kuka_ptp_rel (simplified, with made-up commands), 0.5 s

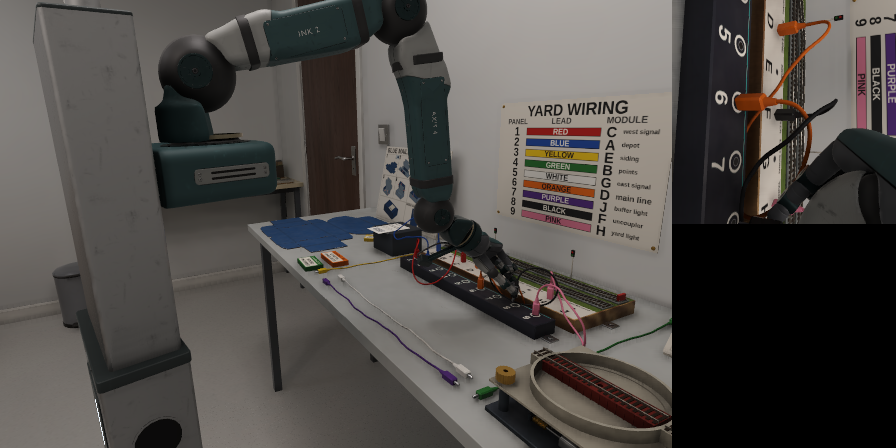R joints 23 68 106 -48 -54, 577 -238 70, 21 -62 -76, 95 30 2, 1, tips 15 36 124, 16 58 125, 7 45 64. Torso joints 812. Base. Camera -174 -684 417, 56 79 -24, 81 -59 -4

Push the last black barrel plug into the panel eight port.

PTP_REL {A1 0.02, A2 1.79, A3 -1.36, A4 -0.49, A5 -0.10}
GRIP(0.0)
